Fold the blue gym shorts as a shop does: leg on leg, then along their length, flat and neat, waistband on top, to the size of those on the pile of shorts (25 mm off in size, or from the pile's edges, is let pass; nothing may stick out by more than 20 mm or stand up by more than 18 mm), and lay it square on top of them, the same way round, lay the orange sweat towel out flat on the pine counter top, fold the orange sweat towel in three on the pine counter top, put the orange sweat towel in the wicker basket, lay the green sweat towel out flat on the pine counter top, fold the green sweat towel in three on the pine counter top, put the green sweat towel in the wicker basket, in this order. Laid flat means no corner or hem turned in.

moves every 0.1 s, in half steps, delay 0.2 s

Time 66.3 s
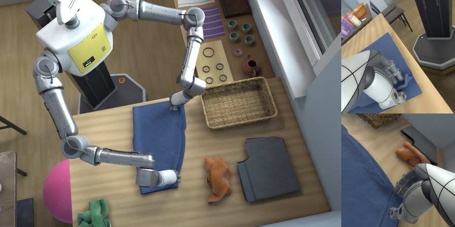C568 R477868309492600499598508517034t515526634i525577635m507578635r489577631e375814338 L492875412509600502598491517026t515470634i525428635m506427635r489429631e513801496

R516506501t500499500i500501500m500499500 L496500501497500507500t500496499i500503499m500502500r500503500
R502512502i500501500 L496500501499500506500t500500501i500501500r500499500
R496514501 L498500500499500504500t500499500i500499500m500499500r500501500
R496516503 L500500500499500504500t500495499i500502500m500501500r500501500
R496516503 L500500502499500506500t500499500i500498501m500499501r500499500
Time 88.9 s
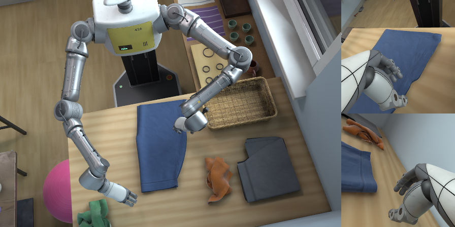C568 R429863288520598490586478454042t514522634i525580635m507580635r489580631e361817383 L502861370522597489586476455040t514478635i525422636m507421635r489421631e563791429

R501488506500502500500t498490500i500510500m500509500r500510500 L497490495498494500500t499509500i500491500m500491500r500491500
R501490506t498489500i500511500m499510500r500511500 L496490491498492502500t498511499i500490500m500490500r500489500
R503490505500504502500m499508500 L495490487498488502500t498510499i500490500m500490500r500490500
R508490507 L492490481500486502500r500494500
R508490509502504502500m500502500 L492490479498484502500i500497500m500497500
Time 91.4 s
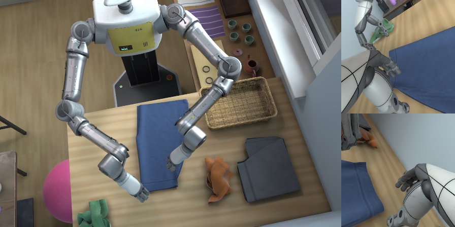C568 R443855296506600496572492431068t512509634i525593635m506594636r489594631e365815382 L489855327509600501580492559069t512492634i525406636m507406635r489406631e548792416

R512500510501508504500 L488500464497470505500
R512502510503506504500 L489502466496472503500
R512500510502506502500 L487502466496472503500
R512500508502506502500 L489502468496474503500
R510502508500506502500 L488502472496476503500
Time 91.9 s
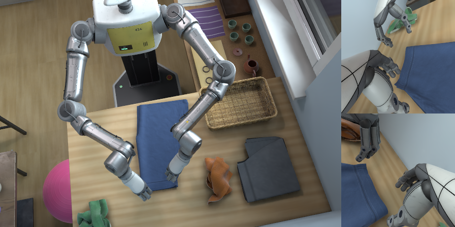C568 R447855298503600498568496426068t512509634i525593635m506594636r489594631e368814381 L486855317505600502561495579069t512492634i525406636m507406635r489406631e542793411

R510500508500506502500 L491502475496478503500
R510502508502504502500 L491502477496480503500
R508502507502504502500 L494504479496482503500
R506504507500504502500 L492504483498484502500
R505504505500504502500 L495504487498488502500
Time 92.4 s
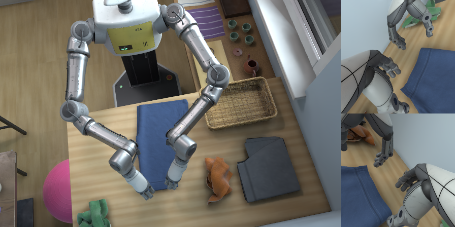C568 R450857299501600499564499423068t512509634i525593635m506594636r489594631e370815381 L483856308501600501543499590069t512492634i525406636m507406635r489406631e536795408

R503504505 L496504489498490500500
R503504504 L497506495498492500500
R501504504 L498504498
hold
hold
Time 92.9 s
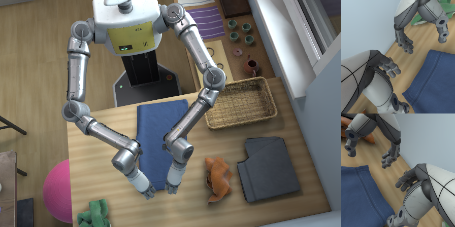C568 R451858300500600500562500422068t512509634i525593635m506594636r489594631e371815381 L482858305500600500533500594069t512492634i525406636m507406635r489406631e533797407

L498498502
hold
Rt500501500i500498500m500498500r500498500 Lt500497500i500501500m500502500r500502500
R499502504t501504500i500494500m500495500r500495500 L499502504t501494500i500504500m500505500r500505500
R499506506 L499506506m500505500
R500512508m500496500r500496500 L498512509i500504500m500504500r500504500
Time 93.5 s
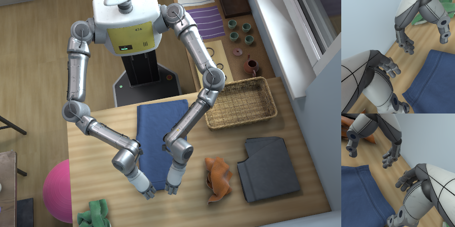C568 R451859300500600500562500422068t512509634i525593635m506593636r489594631e371815382 L482859304500600500533500594068t512491634i525407636m507407635r489406631e532797407

R498518511t500501500i500499500m500499500 L496516511t500497500m500501500
R498524511500502500500t500505500i500497500m500498500 L496522511t500492500i500504500m500502500
R496526511t500502500i500500501m500499500 L497526513t500500501i500501500m500501500
R499526513t500503500i500498500m500498500 L495528513498498500500t500502500e498516502
R497530515t500499500i500502500m501500500 L495530515
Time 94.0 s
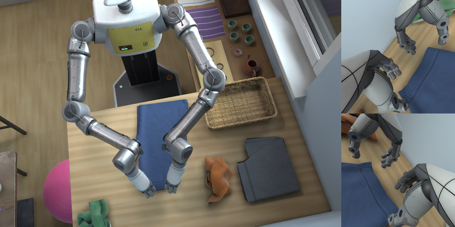C568 R451863301500600500562500421058t512513634i525587635m506588636r489588631e370818382 L481863306500600500533500594056t513484634i525412636m507412635r489412631e533800407

R499528515 L495528513
R497528513498500500500m500501500 L495526513
R496524511 L496524511
R498520511 L496522511
R500514508 L498514509
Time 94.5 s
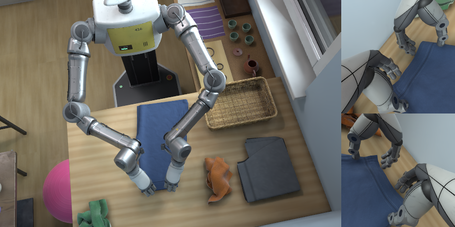C568 R450872304500600499561499421057t513514634i525588635m507588636r489588631e368825385 L480871309500600499533501595057t513486634i525412636m507413635r489412631e534805409

R499510506 L497508507
hold
hold
hold
R498500502
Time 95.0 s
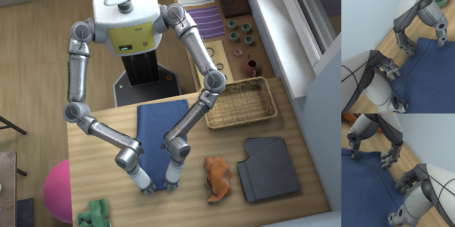C568 R450875305500600499561499421057t513514634i525588635m506588636r489588631e368826385 L480875310500600499532501595057t513486634i525412636m507413635r489412631e535807409

R498502502 L500502502
R498504502
R500506502 L499502504
R500506502t500499499 L499502504
hold
R498504502 L500504502
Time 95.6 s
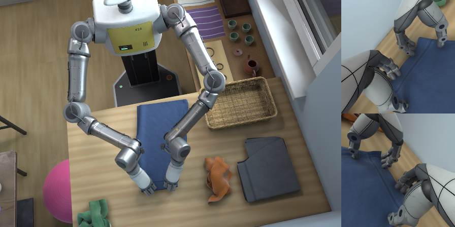C568 R450876305500600499561499421057t513514634i525588635m506588636r489588631e368827385 L480875310500600499533501595057t513486634i525412636m507413635r489412631e535807409

R498504502 Li500501500
R498506502i500499500 L498504502m500499500
L498504502500500500500
R498506502t500501501m500499500r500497500 L501504504t500499500m499500500r500503500
R497506505t500507500i500496500m500498499r500494500 L501504506t500493500i500504500m500502500r500506500
R495508507t501514499i500493499m500496499 L502506508t501486499i500507500m500504500
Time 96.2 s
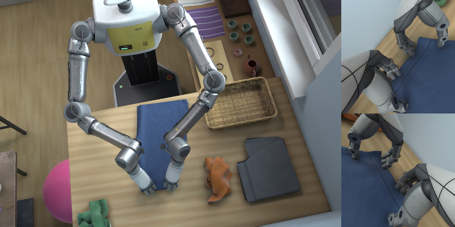C568 R450876305500600499561499421057t513514633i525588635m506588636r489588631e368827386 L479875310500600498533502595057t513486634i525412636m507413635r489412631e534808409

Rt501520498i499489499m500494499r500496500 L502506508t501480497i499511498m500506499
R495506505t501518497i499489499m500494499r500497500 L502506508t501483497i499512498m500507499r500504500
R493506506t501515497i499489499m500494499r500496500 L504506507t500487497i499512498m500508499r500505500
R493508506t500511498i499488499m500493500r500494500 L506504507t500492498i499510499m500507499r500506500
R493508506t499505499i499489499 L506506507t499495500m500506500r500505500
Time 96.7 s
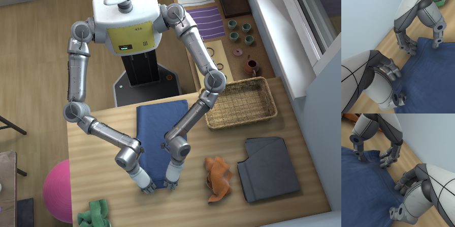C568 R450876306500600499561499421037t515529633i525583635m506582634r489582631e368827386 L479876311499600498533502594035t516469632i525418634m506417634r489418631e535808410

R491508506t499505499i499488498m500495500r500495500 L506506509t499495500i499509499m500506500r500505500
R489510506t499503500i499490499m500496500r500495500 L506506509t499498500r500504500
Rt499504500i499489499m500496500 L506506507t499496499i500508499m499506499r500505500
R491508504t499502500i498490499r500497500 L508506507t499498500m499506500r500505500
R489510506t499506499i498487498m500495499r500497500 L508508509t499495499i499508499m499506499
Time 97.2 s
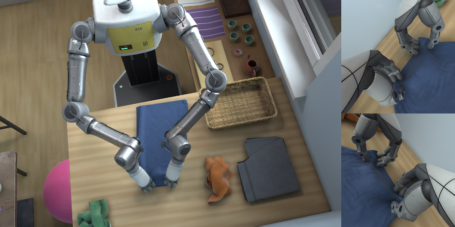C568 R449876307501600498562498421022t517538631i526578635m506575635r489574631e366828386 L480876312499600498533503594020t517461631i524426634m507423634r489425632e537808410

R489510506t499504499r500496500 L506508509t499496499i499507499m500505500r500503500
R489510504t499506498i498487497m500495499 L506508509t499494498i499507499m500506499r500503500
R487510505t499506498i498487497m500495499r500497500 L506506509t499495499i500506499r500503499
R487510505t499506498 L508508509t499495499m499507499r500503499
R487508505t499505499r500498500 Lt499496499i499506499r500503500
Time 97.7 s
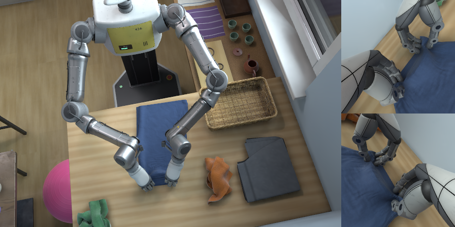C568 R449876308502600498562498421015t517541631i525575635m506571634r489570631e365828387 L480876313499600498533503594011t518457630i524432634m507427634r489430632e538809411

R487510505t499504499i499488497m500497499 L508508507t499496499m499506499r500503500
R489508506t499504499m500496499r500498500 L508508509t499496499i499506499m500506499r500503500
R491510506t499503499i499490498r500498500 L510508510t499496499i500506499m500506499
R491510506t499503499 L510508510t499496499i500507498m500506499r500503500
R489510506t499503499m499496499r499498500 L510508508t499496499m499507499
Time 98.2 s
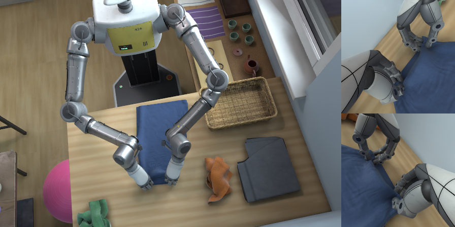C568 R448876309501600498562498421007t518546630i525570634m507569634r489567632e363829387 L480876314499600498533503594005t518453630i524434634m507430634r489433632e539809412

Rt499503499 L510508508t499496499i499508498r500503500
R489510504t499503499i498490497m500496499r500498500 L510510508t499496499
R487510507t499503499i498489497 L510510508t499496498m499507498
Rt499502499r500498499 L512510510t499495498i498508497m499508498r500502500
R489510504t499502500m500497500 Lt499495498
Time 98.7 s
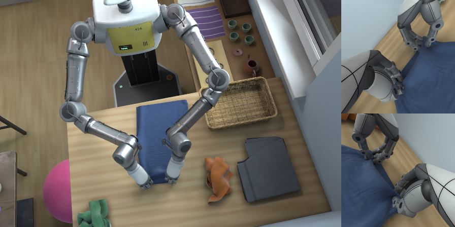C568 R447876310501600498562498421003t519548629i525570635m506566634r489565632e362829387 L480876316499600498533503594003t518452630i525435635m507431635r489437632e540809412

R489510504t499502500 L509510506t499496499
Rt499502499i498489497r500499500 L509510506t499496499i499509498
Rt499503499i498488497m499496499r500498500 Lt499495499
R490512500t499503499 Lt499495498
R490510500t499503499 Lt499494498i498510497m500506499r500502499
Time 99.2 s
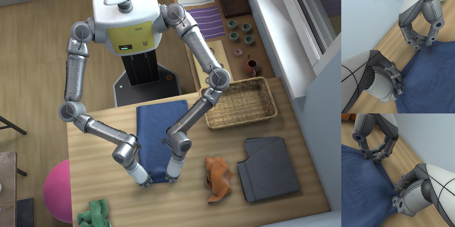C568 R447876311501600498562498421002t519549629i525569635m507566634r488564631e361829388 L481876316499600498533503594001t519452630i525435635m506434635r489438632e541809413

Rt499503499i499488497 Lt499494498
Rt499503499m500496499r500499500 L507508503t499494498
Rt499504499 Lt500494497i498511496m500506498r500502500
Rt499504499r500498500 L507510505t500493497
Rt499504499i498488497m500496499 Lt500493497
R490510502t499504499 Lt500493497
Rt499504498i498487496r500498500 Lt500493497
Rt499505498m500496498 Lt500493497
Rt499505498m500496499 Lt500493498i498511497
R492510502t499505498 L507508503t500493498
R494508501t499505498 L505508503t500493497
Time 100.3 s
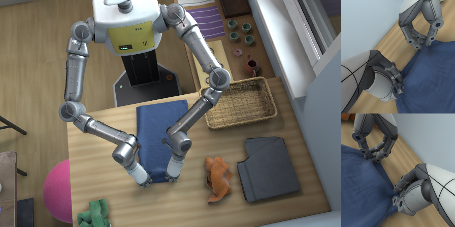C568 R447876311501600498562498421000t519550630i526567636m506563634r488561632e361829388 L481875317499600498533502594000t519451631i525435635m506436635r489441631e541809413

R496506503t499505498 L502506502t500493497i498512496m500506498r500501500
R498506502t499505498i498487496r500499499 L500504502t500492497
R497500505t499505498m500496498 L499498506t500492497
R496488511t499506498 L498488511t500492496
R495478515t499506498r500499500 L499478515t500492496r500501500
R495472515t500507498 L499472516t500491496
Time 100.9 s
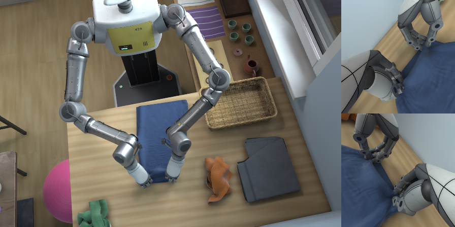C568 R447875311501600499561498421000t519549630i526565635m506562635r488560631e362829387 L480875317499600498533502594000t518452631i525436635m507438635r489442631e541808413

R495470515t500507497r500499500 L499470516t500491497
R497470515t500507497m500496499 L499470515t500491497
R497472515t500507497r500499500 L499470515t500491497
R497472515t500507497 L499470515t500491496
R497472515t500507497r500499500 L497472515t500491496
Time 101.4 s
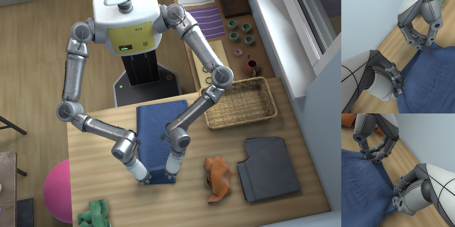C568 R447869315500600499561499421000t519549631i526564635m506562634r488559631e359827387 L480869320500600498533502595000t518452631i525437635m507439634r489442631e544805414

R497472515t500507497 L497472515t500491496
R498478511t500508497 L499478513t500491496
R499486506t500508497 Lt500491497m500504499
Rt500508497 Lt500491497
Rt500508497i498489496 Lt500491496
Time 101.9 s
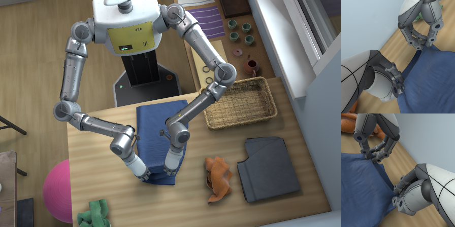C568 R446862318500600499561499421000t519549631i526564635m507561635r489558631e357825387 L479862323500600498532502595000t518452631i525437635m507439634r489442631e547801415

Rt500508497r500499500 Lt500490496i498511496m499505498r500501500
R498498502t500508497i498489497 Lt500490496
Rt500508497 Lt500490496
Rt500508497m500496498 L502506498t500490496
Rt500509496i498489496m500495498r500499500 L502514491t500490496
Rt500509496 L504518489t500490496
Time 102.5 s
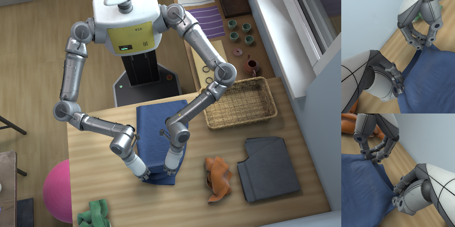C568 R446862318500600499561499421000t518548631i525563636m507561635r489558631e357825387 L479862323500600499533501595000t518452631i525437635m506440635r489443631e546802415

Rt500509496 L504520489t500490496
Rt500509496 L504520489502500500500t500490496
Rt500509496 L504520489t500490496
Rt500509497 L506520489t500490496
Rt500509497 L506520489t500490496e482508493
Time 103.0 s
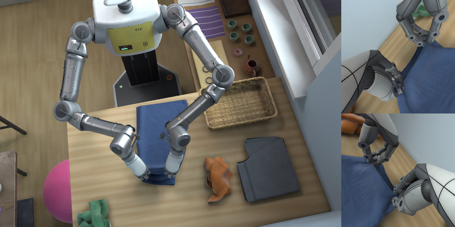C568 R446862318500600499561499421000t518548631i526563636m507561635r489557631e357825387 L480867320499600500533500594000t518452632i525437635m506440635r489443631e543804413

Rt500509497 L506520489500500498500t500490496
Rt500509496 L506518489t500491496
Rt500509496i498487495r500499500 L506514491t500495498i498509497m500502499r500498500
Rt500509496 L504506491498500500500t499503501i499504499m500499500r500495500
Rt500509496 L501500494t498513503i500497500m500494501r500491500
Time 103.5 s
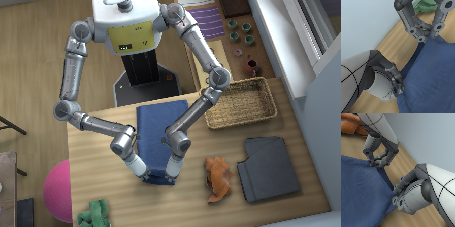C568 R447862318500600499561499421000t519549631i526565636m507561635r489557631e357824387 L480872316500600500533500594000t518452631i525437635m506440635r489443631e540806412

Rt500509497i497487496 L501498494496500501500t498510502i500499500m500497500r500494500
Rt500509496 L499496494t498512502i500494500m501495500r500493500
Rt500509496 L497496495496500501500t499504501i500499500m500499500r500498500
Rt500510496m499495498 L496496493t499504500i500496500m500496500r500496500
Rt500511496 L496496493498500500500t500501500i500499500m500499500r500499500
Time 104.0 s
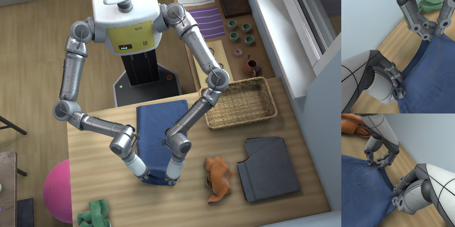C568 R446862318500600499561499421000t518548632i525563636m507561635r489556631e357824387 L480872314499600498533502594014t516465634i525434635m506434635r489434631e539807411

Rt500511496 L496494493496500501500t499504500i500495500m500495500r500495500
Rt500511496 L496494493t500501500i500499500m500499500r500499500
Rt500511495m500495498 L496496491496500501500t499504500i500496500m500496500r500496500
Rt500511495i498488495 L496496491t500501500i500499500m500499500r500499500
Rt500511495 L498496490498500500500t499504500i500496500m500495500r500496500
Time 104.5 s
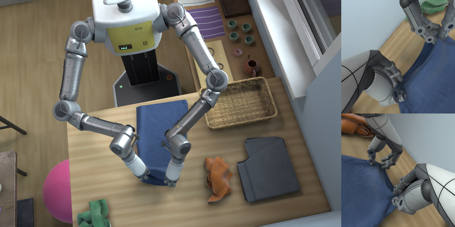C568 R446862318500600499561499421000t518548632i525563636m506560635r489556631e357824387 L479872311498600495533505594021t515468634i525431635m506431635r489430631e537807411

Rt500511495 L500496488496500501500t500501500i500499500m500499500r500499500
Rt500511496 L498496488t499504499i500496500m500496500r500496500
Rt500511496 L498496488t500500499i500499500m500499500r500499500
Rt500511496 L497494486496500501500t499504500i500496500m500496500r500496500
Rt500511496 L499494486t500501500i500498500m500498500r500498500
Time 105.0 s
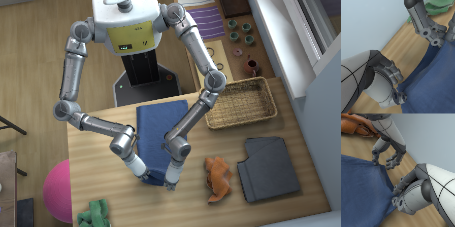C568 R446862318500600499561499421000t518548632i525562636m506560635r489556631e357824387 L479871307498600493533507594028t515472634i525427635m506427635r489427631e535808410

Rt500511496 L499496486t499505500i500495500m500495500r500495500
Rt500511496 L497494486496500501500t499507500i500493500m500493500r500493500
Rt500511495r500499500 L498488490t498510500i500490500m500490500r500490500
Rt500511495 L503480493t498509500i500490500m500490500r500490500
Rt500511495 L503476493
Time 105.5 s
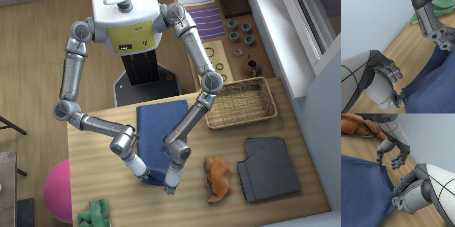C568 R446862318500600499561499421000t518548632i525562636m506560635r489556631e357824387 L478870302497600491533510594043t514479634i525420635m506419635r489419631e531808408

Rt500511496 L503478493m500497500
Rt501511496i498488496 L500486498
Rt501511496
Rt501511495
Rt501512495m500495498 L500496502
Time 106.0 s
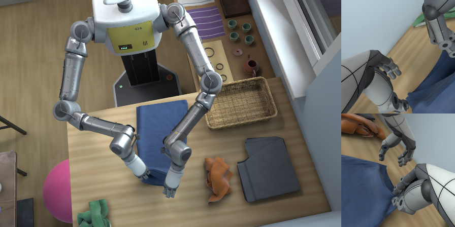C568 R446862318500600499561499421000t518548632i526562636m506560635r489555631e357824387 L478866300497599490533510594059t512487634i525411635m506411635r489411631e530806407

Rt501512495
R501506496t501512495
R502514489t501512495
R503516487t501512495
R505516487t501512495
R505516487t501512495
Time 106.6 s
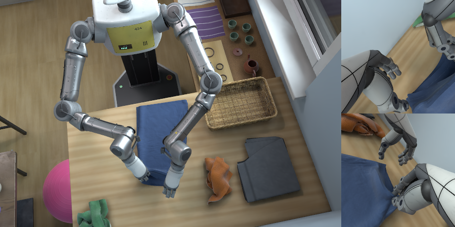C568 R446865316500600499561499421000t518548632i526562636m506559635r489555631e358825387 L479866300497599490533510594059t512487634i525411635m506411635r489411631e530805407

R503516487500500500500t501512495
R503516487t501512495
R503516487t501512495
R503518487500498500500t501512495
R503516487t501512495
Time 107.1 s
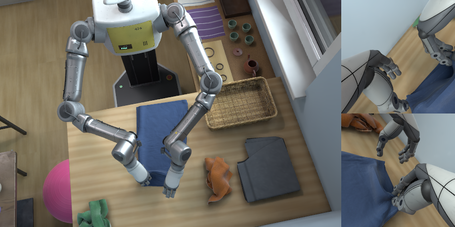C568 R447869312500600500561500421000t518548632i526562636m506559635r489555631e361826387 L479866300497599490533510594059t512487634i525411635m506411635r489411631e530805407

R506510489500502498500t500507497i498491496m500498498r500503500
R507502492498506498500t499499500i499495498m500500499r500505500
R507498494496506499500t498490502i499502499m500505500r500509500
R505496495495506497500t498491502i499500500m500503501r500506500
R503498495497506496500t498488502i500505500m500506501r500507500
